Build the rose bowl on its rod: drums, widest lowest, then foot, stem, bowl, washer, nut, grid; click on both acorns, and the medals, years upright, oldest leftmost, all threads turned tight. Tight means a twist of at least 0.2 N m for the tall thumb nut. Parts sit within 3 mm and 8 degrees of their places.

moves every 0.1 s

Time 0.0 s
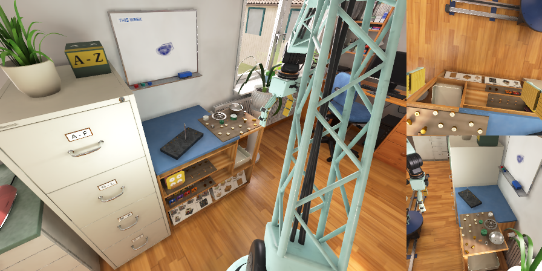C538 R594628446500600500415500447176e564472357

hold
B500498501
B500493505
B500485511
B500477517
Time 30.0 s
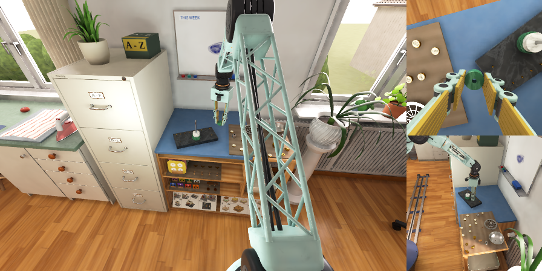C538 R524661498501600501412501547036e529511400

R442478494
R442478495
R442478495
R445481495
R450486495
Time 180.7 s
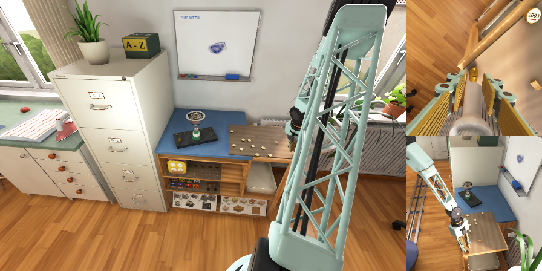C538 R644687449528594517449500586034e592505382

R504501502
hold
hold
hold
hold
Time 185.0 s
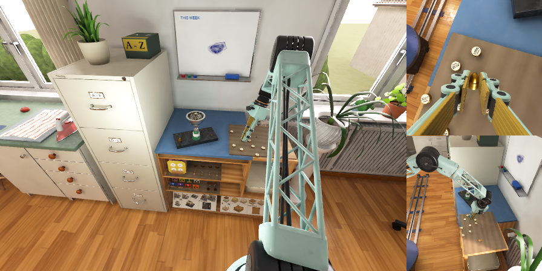C538 R567686484462590478491520598019e572537410

R442499529501510539500
R443499528502508540500
R446499527504507540500
R449500526506506540500
R451500523507506538500
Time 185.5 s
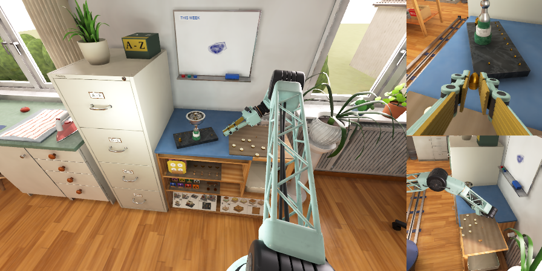C538 R538685499415551486489509599019e580569419

R451502520506506535500
R454504514505505529500
R465507506503504519500
R478507500
R491505498500503503500
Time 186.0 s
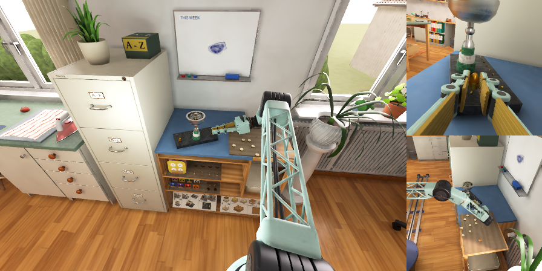C538 R519687504402520493493500600019e577593423

hold
hold
hold
hold
hold
hold
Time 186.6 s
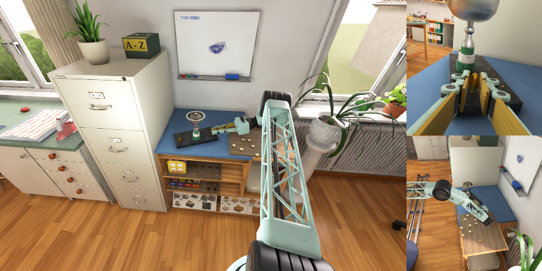C538 R519687503402520494494500600019e577592423

R500501500
hold
hold
hold
R500503499
R500506499
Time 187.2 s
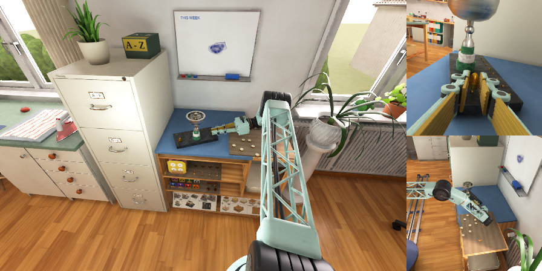C538 R519688503402520494494500600019e577593423

R500506499
R500504500
R500504500
R500506500
R499505500
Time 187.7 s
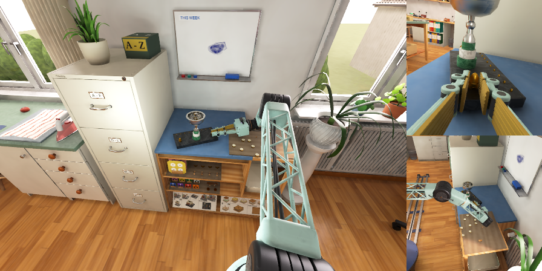C538 R519691503402520494494500600019e577596423

R500504500
R500505500
R500506500
R499507500
hold
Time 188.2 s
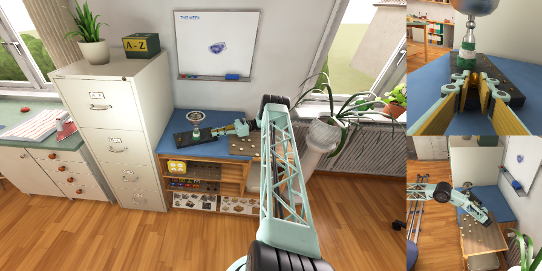C538 R519691503402519494494500600019e577597424

hold
hold
R500502500
R500499500
hold
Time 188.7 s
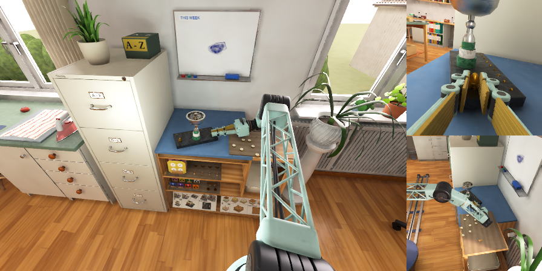C538 R519691503402520494494500600019e577596423

R500500500
hold
hold
R500500500500500500510
R500500500500500500509
hold
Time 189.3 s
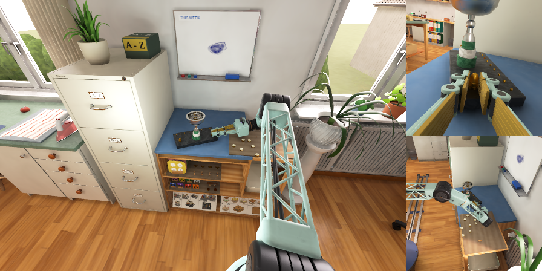C538 R519691503402520494494500600022e577596423

hold
hold
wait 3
R500492500
R501483500
R508482500
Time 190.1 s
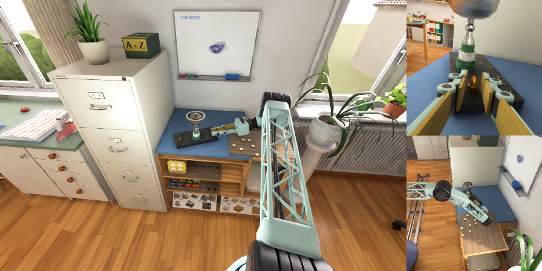C538 R519688503402520494494500600029e577593423

R518488500500500497509
R534494498499500490500
R547495494499500481500
R552497492499501474500
R551500491499501470500
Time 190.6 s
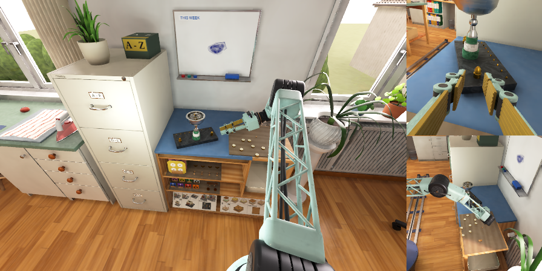C538 R538684501409541496497502600038e585575418

R549501489498501466500
R550502489498501463500
R551501488499502461500
R551503488499503460500
R549504488499503460500
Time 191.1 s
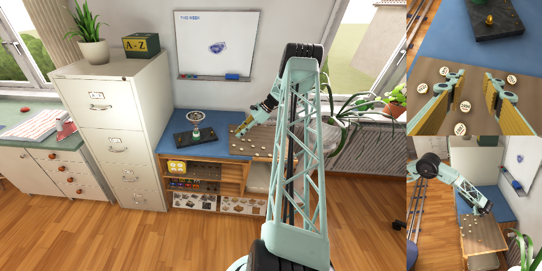C538 R564686495446584499505504600038e581540409

R547506489500503461500
R539508491500502466500
R526511494500501475500
R514511498500501483500
R506507499
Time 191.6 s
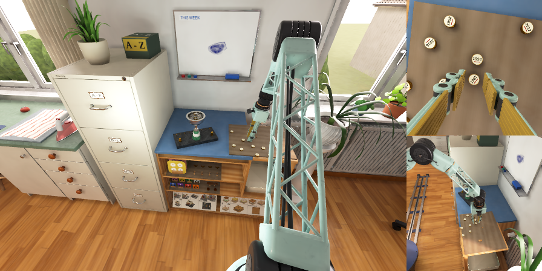C538 R582691490488599502511500599038e570526405

hold
hold
hold
R499506500
R499512500
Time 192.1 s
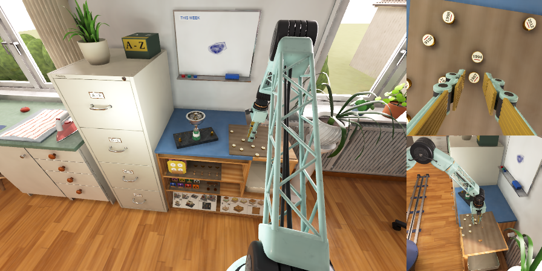C538 R582692491492600501511500599038e568527406

R500512500
R500506500
hold
R500500500500500500474
hold
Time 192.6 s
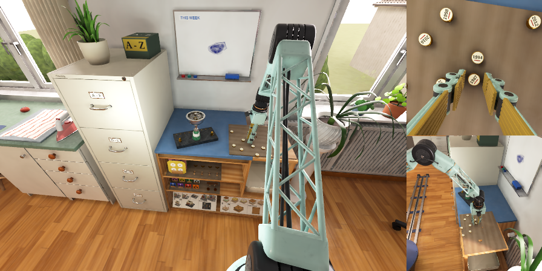C538 R582695490492600501511500599037e568529407

R500500500
hold
hold
hold
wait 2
R498491501500499500500
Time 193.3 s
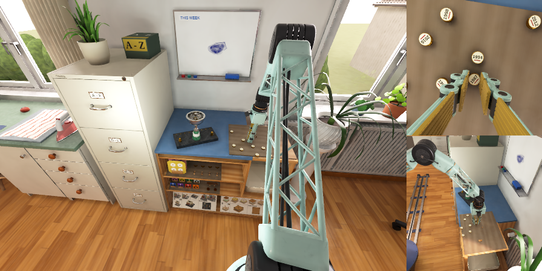C538 R582695491492600501511500599022e568529407

R494482503500498500500
R482479508500493500500
R469486516500488499500
R455493523499483499500
R447497526499480499500
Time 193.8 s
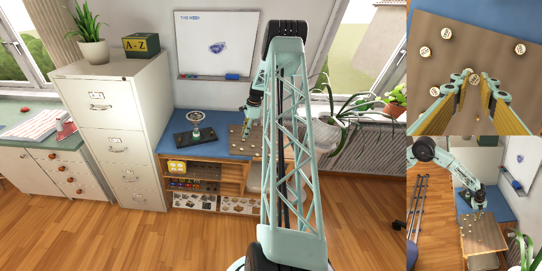C538 R570687497492600500494500600022e560527408

R444500528500479500500
R443501528501478500500
R444500529502478501500
R444500528501479501500
R444499528501479502500
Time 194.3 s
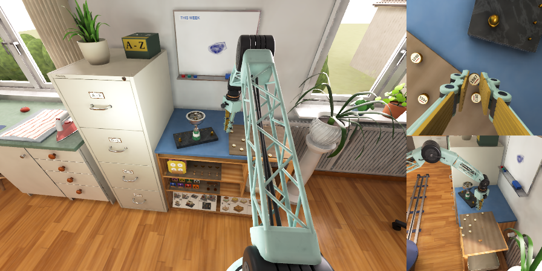C538 R543687510495600496459501591022e540539416

R443500528501479502500
R446501526501480501500
R451502523501482501500
R463503513502487502500
R476504504502493502500
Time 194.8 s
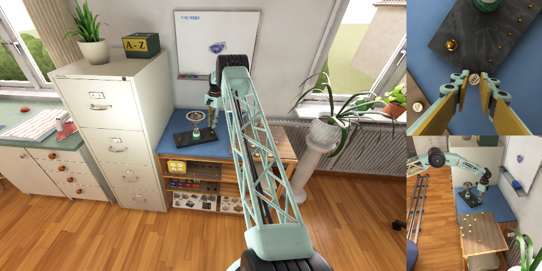C538 R514687524496600493428502569022e524555422

R489502499
hold
R501499500500500501500
hold
hold
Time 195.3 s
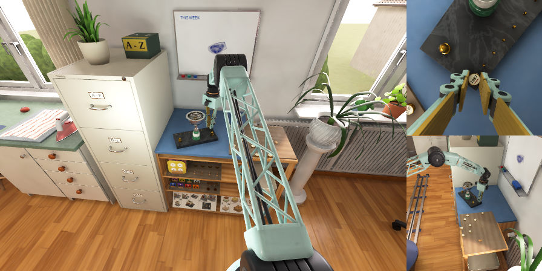C538 R511688524495600494426500568022e523554421

R500502499
R500504499
R500506500
R500506500
R500506500
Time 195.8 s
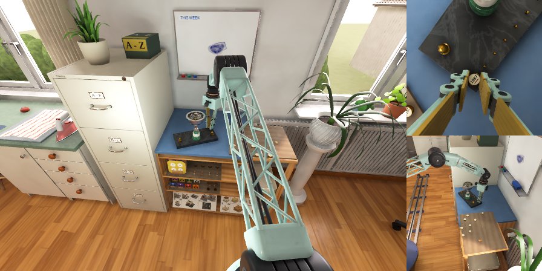C538 R511690524495600494426500568022e523555422

R500504500
R500506500
R500507500
R500508500
hold
R500509500
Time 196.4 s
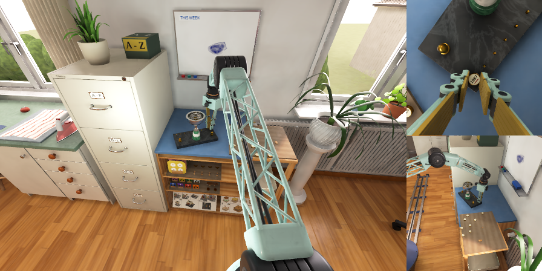C538 R511690524494600494427500568022e523555422

R500507499
R500503499
R500499500
hold
R500500500
hold
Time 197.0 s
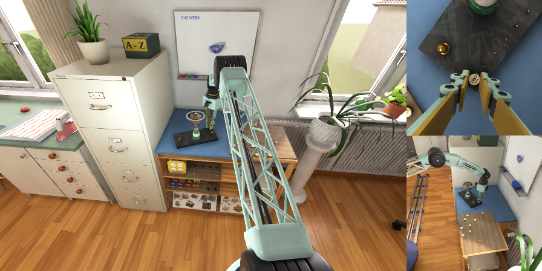C538 R511690524495600495427500568022e523555422

hold
R500500500500500500510
R500500500500500500507
hold
hold
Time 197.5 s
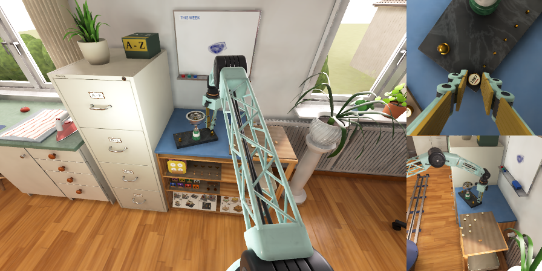C538 R511690524495600494427500568029e523555422

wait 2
R501492499500500500508
R503482497
R510472493
R516469490
R516474490
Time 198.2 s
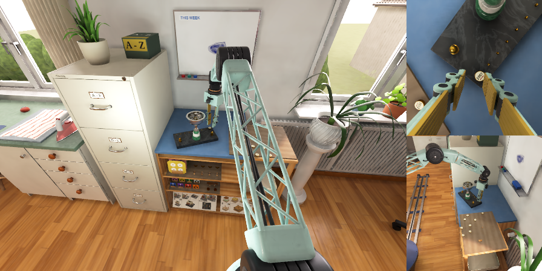C538 R515680521495600495427499568037e525545419

R512481493
R506492496
hold
hold
hold
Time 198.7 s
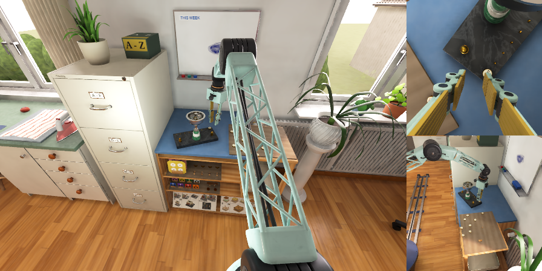C538 R518675519494600495427499568037e527540417

B500501499
B503505493
B510512480
B518522465
B524532452
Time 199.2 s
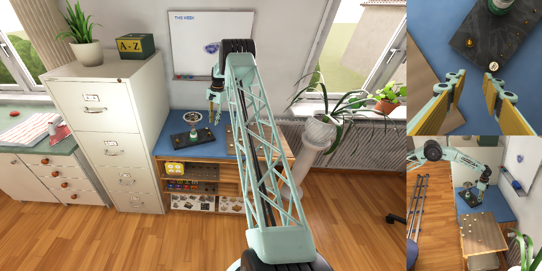C538 R518675519495600494426500568037e526540417

B528541441
B530547433
R500500500 B531553427
B530557425
B526558425
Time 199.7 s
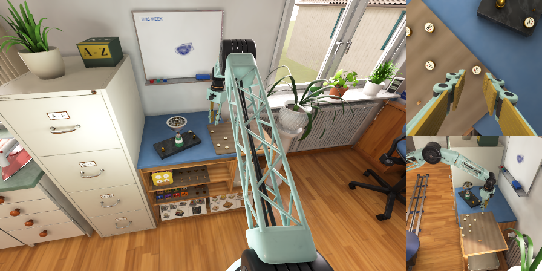C538 R518675519494600494426500568037e527541417

B521556428
B517551434
B512544443
B507535455
B504525469
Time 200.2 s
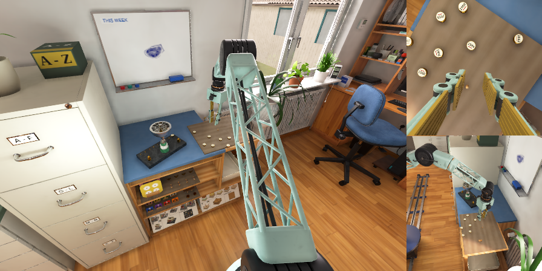C538 R518675519494600494427499568037e527541417

B502514483
hold
hold
hold
hold
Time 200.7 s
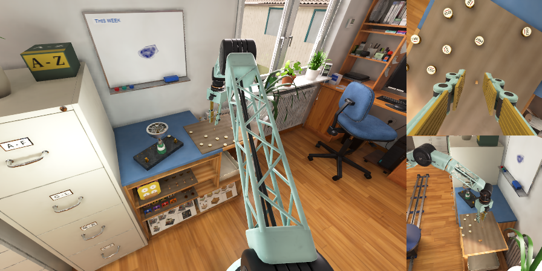C538 R518675519494600494427500568037e527541417

hold
R500497498500505500500
R501494496501511500500
R503496492502522499500
R503501488502532499500
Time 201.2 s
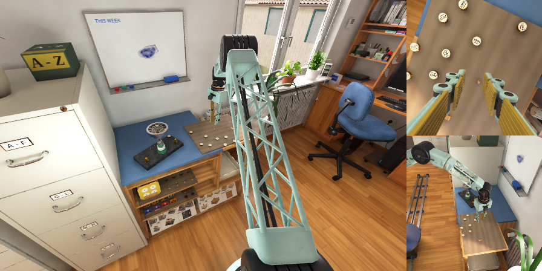C538 R519673517494600497439499579037e527536415

R503506486502536500500
R504505486503536500500
R504506486503537500500
R503507486502537501500
R504508487502536502500
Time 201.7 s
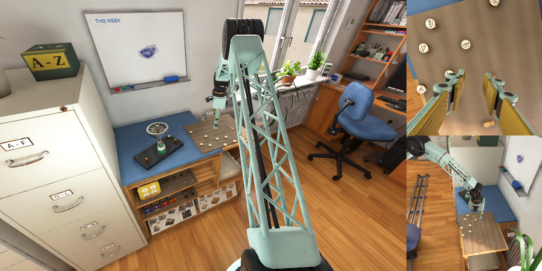C538 R520677510494600506504495600037e528524409

R504508487502536503500
R503508486502537503500
R503508486502537504500
R503509486502536505500
R504511486502536505500
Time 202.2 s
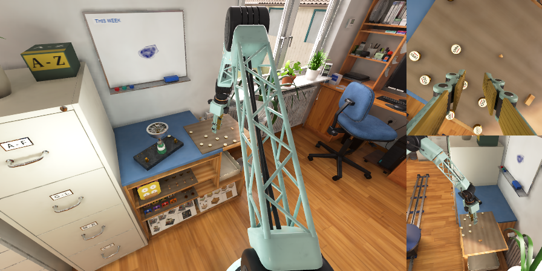C538 R522682503494599514566493575037e529517405

R504513486502536506500
R503514486502534506500
R503516489501527505500
R501516493501519504500
R501511496500510502500
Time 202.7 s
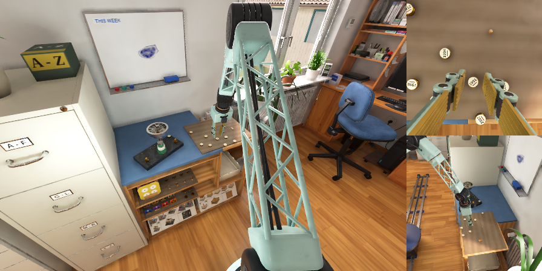C538 R523690497494598521596500528037e530516404

hold
hold
hold
hold
R500506500500499500500
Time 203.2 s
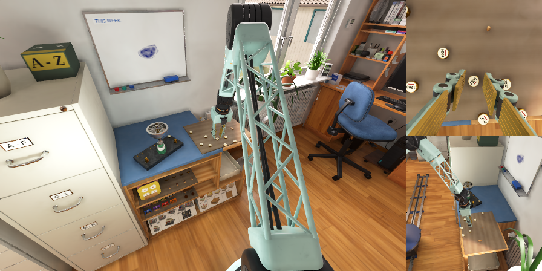C538 R524691496494598521597500526037e530516404

R500512500
R500512501500499500500
hold
R500500500
R500501500500500500474
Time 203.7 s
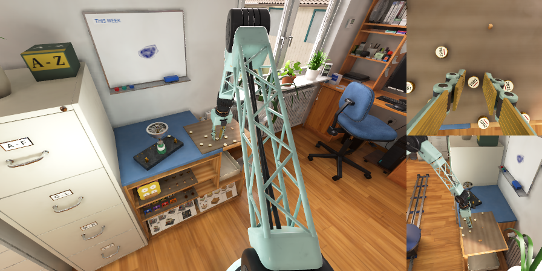C538 R524694496494598521596500527037e530519406

R500501500
hold
hold
hold
hold
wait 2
